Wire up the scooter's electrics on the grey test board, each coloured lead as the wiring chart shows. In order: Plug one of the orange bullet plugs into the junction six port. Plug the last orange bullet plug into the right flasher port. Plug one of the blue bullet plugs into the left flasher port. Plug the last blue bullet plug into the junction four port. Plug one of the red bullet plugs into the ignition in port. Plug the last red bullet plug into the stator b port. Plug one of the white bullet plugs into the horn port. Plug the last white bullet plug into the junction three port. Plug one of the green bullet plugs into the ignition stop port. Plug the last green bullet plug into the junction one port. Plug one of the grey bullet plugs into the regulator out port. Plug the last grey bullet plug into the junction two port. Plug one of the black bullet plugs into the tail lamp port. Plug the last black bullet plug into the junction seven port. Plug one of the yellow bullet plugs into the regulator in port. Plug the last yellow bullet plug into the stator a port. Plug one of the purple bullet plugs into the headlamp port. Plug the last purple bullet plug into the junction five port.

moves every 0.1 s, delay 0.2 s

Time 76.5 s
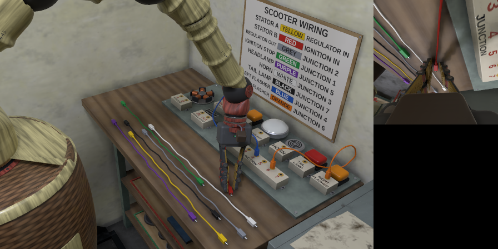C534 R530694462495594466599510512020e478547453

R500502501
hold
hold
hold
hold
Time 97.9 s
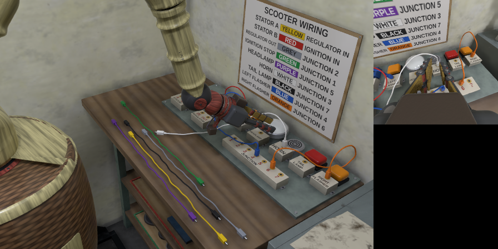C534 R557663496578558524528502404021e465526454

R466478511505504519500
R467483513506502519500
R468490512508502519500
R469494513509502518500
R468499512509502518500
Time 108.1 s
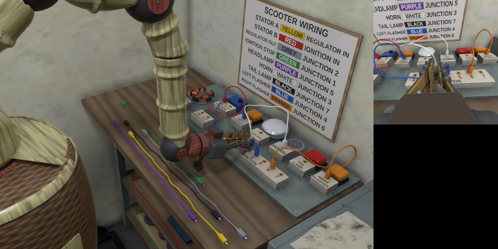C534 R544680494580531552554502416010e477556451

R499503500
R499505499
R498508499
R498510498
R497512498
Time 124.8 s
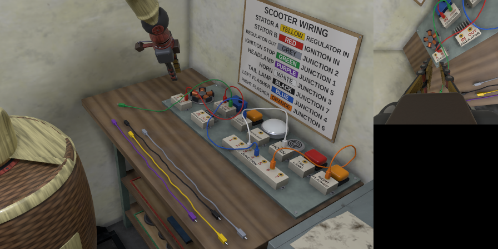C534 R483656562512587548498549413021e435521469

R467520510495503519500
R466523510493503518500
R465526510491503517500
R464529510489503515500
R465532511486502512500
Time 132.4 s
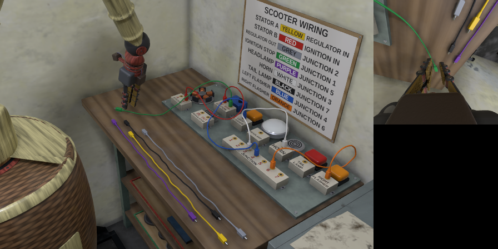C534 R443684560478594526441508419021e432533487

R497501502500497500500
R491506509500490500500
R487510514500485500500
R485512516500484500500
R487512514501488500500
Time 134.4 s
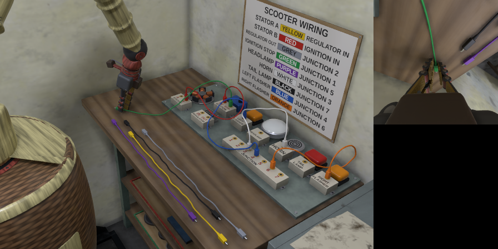C534 R435694569473594521462510408011e430546495

hold
hold
R500491492500499499500
R502479489502497496500
R508469488506494491500
R512468486508491487500
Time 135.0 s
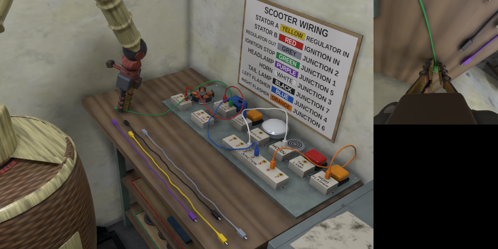C534 R436691567475594522464512408010e429542493

R516471482507490485500
R521473481506491484500
R527475478506491483500
R531477476505491482500
R534478473504492481500
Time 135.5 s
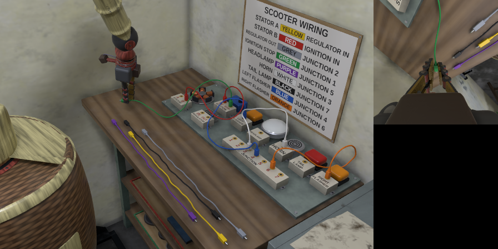C534 R445677559495595532484531406010e425525482

R538480471503493481500
R542482468503494481500
R544484467503494480500
R547486466502495480500
R548488466501496480500
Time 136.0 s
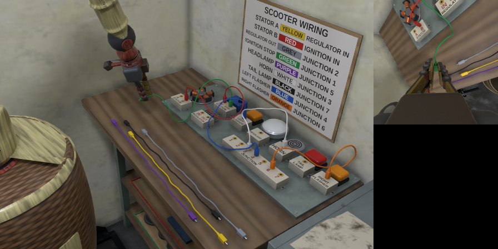C534 R465668545521590539508538408010e425517468

R550490467500496481500
R550492467500497481500
R551493467500497481500
R551495467500498481500
R551498468500498480500
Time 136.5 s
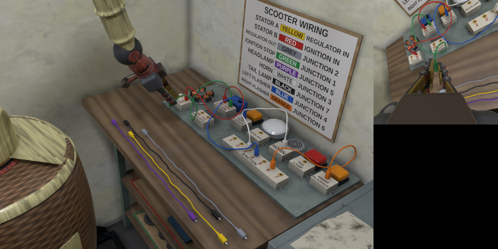C534 R490663528546578543527533410010e433515462

R551500470500497480500
R550503472500497480500
R549505474500497479500
R544508477500497479500
R540510481500496479500
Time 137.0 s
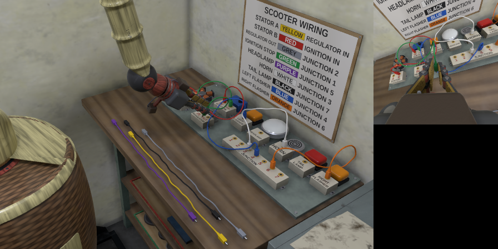C534 R516665514567558546542521412010e445526457

R534513486500495480500
R528514490500495480500
R519514495500496485500
R512512499500498490500
R506507500
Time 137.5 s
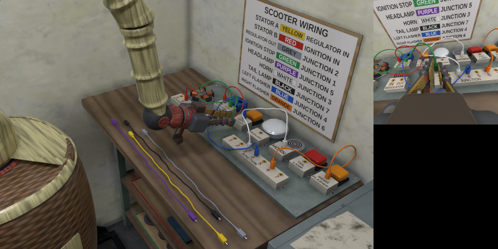C534 R533671508578534552554505416010e457547455

R501502500500500498500
hold
hold
hold
hold
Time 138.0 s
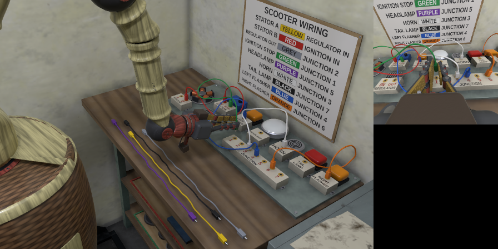C534 R535673508580531552554502416010e458551456

R499499500
hold
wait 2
R499507500501500500500
R499515500502500501500
R499516500
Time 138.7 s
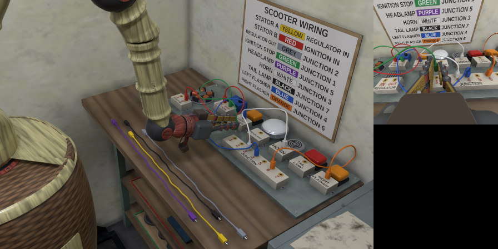C534 R535674509580531552554502416010e459552456

R499510500
R499506499
R498505499
R499505499
R498508499
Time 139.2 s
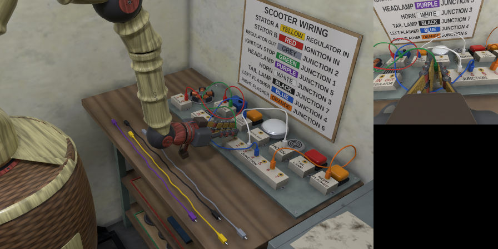C534 R535681509579531553554504416011e460558457

R497510498
R497512498
R497511498
R497508499
R498501499
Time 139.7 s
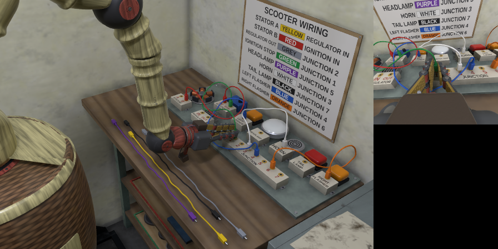C534 R534683509580529553554504416011e460562457

R499496500
R499495499
hold
R498495499
hold
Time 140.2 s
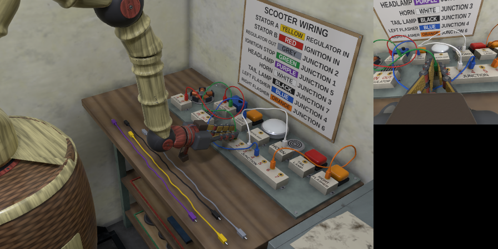C534 R535683509579531552554504416010e460560457

R498496499
R498498499
R498501499500500499510
hold
hold
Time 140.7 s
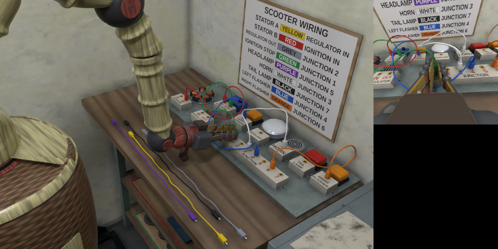C534 R535683509580530553554504416010e460561457

R499501499500500501500
hold
R500499500
R497498499
R485491492498500502500
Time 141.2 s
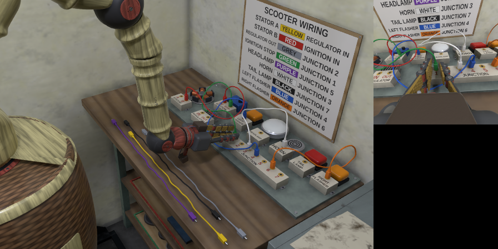C534 R534684509579531552554504416021e460561457

R473483485497500505500
R470478484497504509500
R473479487498508513500
R476480492500511516500
R477480494501511516500
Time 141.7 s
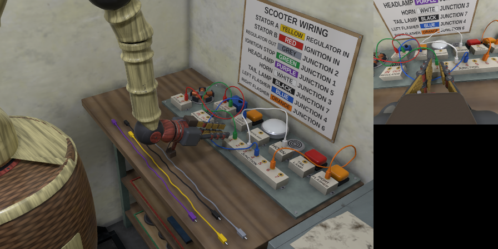C534 R523677503577542547549507413021e454546457

R477481496502512516500
R477481496503512516500
R476482498504512516500
R476484499504512516500
R476487501505513516500
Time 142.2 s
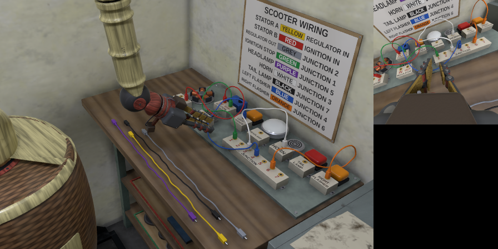C534 R511668501571562535527522406021e443525457

R476489503505512515500
R477492504505512515500
R477494505506512515500
R477497506506512516500
R478499507506512516500
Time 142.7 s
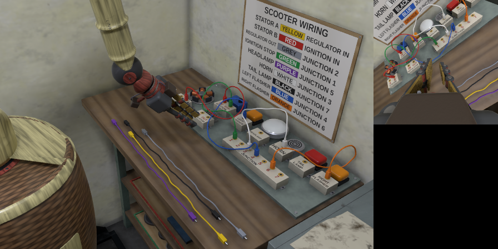C534 R498664502559576527499534406021e435513456

R478501508505512516500
R479503508505511516500
R479505508505511516500
R480507508505511516500
R481508509505511516500
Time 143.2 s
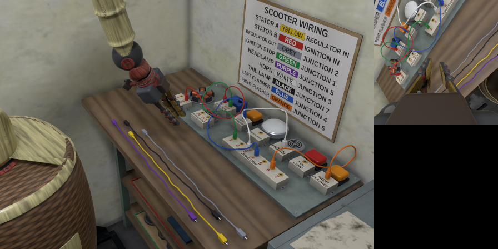C534 R487666507541588524470538413021e433509457

R482510509505512516500
R482510509505512516500
R483511509504511516500
R484512508504511515500
R485513508504512516500
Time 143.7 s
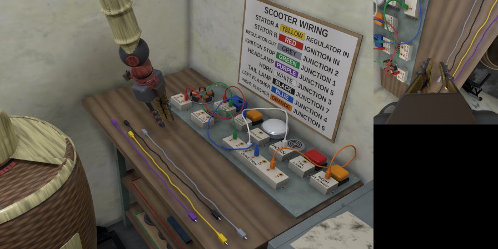C534 R477672512520595525442532425021e436511461

R485513507504512516500
R487513508504511516500
R487514506504511516500
R489513506504511515500
R490512505503508511500
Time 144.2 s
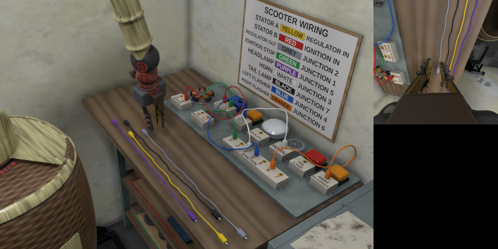C534 R470679517499596529421517441021e443518464

R492510504502505507500
R494506501501502504500
hold
hold
hold
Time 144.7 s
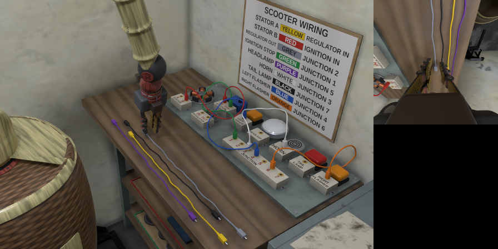C534 R466684519490594531415508448021e446523466

hold
hold
R501498498
hold
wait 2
R492510513501499500500
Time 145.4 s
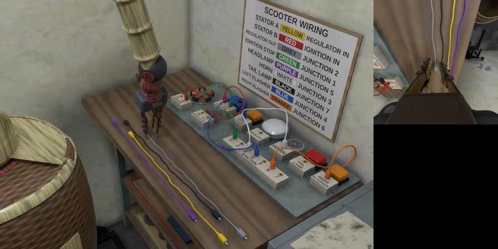C534 R467684519490594532415508448021e446523465

R486520526
R486523525501499500500
R493517516
R497512505
R499507500
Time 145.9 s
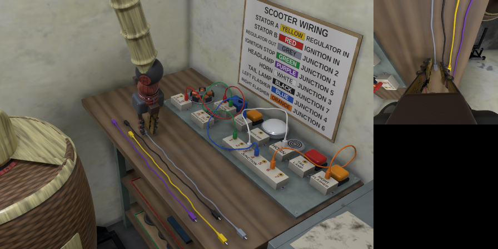C534 R462692528489594532416508447021e444532472

R500503498
hold
hold
R499502498499500500479
R499502498
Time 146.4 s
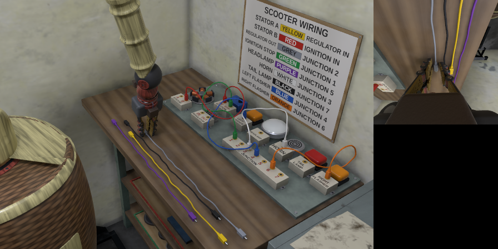C534 R462694529490594533416509447021e444534472

hold
hold
hold
R498502497
hold
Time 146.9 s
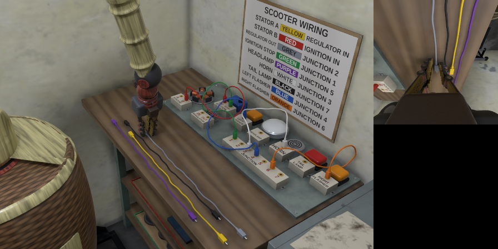C534 R463694529490594532416510447012e444534473

hold
hold
hold
R498492496500498499500
R498482496500496496500
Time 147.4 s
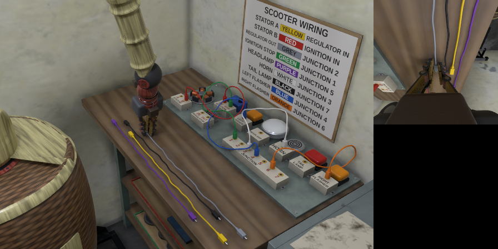C534 R463694529490594532416510447011e444534473

R500475499499493491500
R500476499498490487500
R503478500498488485500
R505478500497488485500
R507479500497488485500
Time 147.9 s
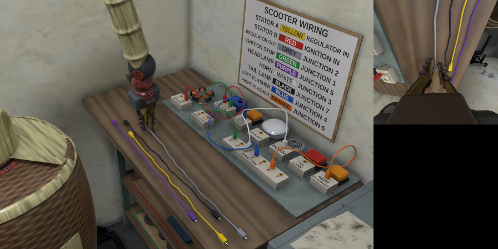C534 R462686529500595531425520437011e437524471

R508480501498488485500
R509481500498488485500
R510481500497489484500
R512482501497489484500
R513485501497489484500
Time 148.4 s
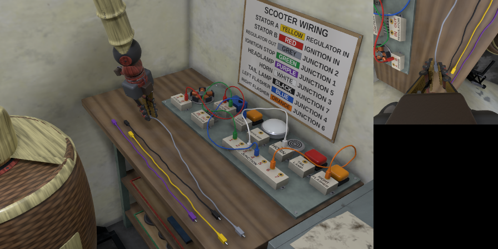C534 R466676529519594528448534422011e430516471

R515486501497489484500
R517485502497489484500
R518486502497489484500
R519488502497490484500
R520489502497490483500
